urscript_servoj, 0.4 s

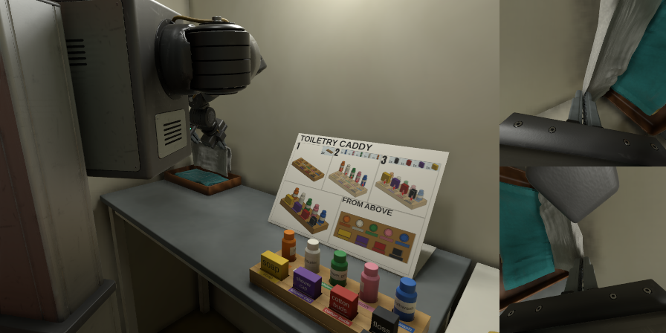R joints 96 -1 -120 71 -57 -34 -81, 735 -67 975, 74 -12 -66, 57 -38 72, 4. L joints 89 5 -113 50 -33 -17 21, 830 82 976, 74 -13 -66, -58 38 -72, 4. Torso joints 775. Camera -442 -410 1219, 95 18 -27, 19 -98 -1
servoj([1.6711, -0.0182, -2.0996, 1.2442, -0.9958, -0.5924, -1.4089]) # right
rq_move(245) # right
servoj([1.5490, 0.0872, -1.9761, 0.8791, -0.5673, -0.3042, 0.3608]) # left
rq_move(245) # left
set_torso([0.775])

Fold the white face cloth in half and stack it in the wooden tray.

servoj([1.6593, -0.0245, -2.1209, 1.2220, -0.9731, -0.6150, -1.4259]) # right
servoj([1.5276, 0.0753, -1.9800, 0.8437, -0.5201, -0.3045, 0.3462]) # left
rq_move(243) # left
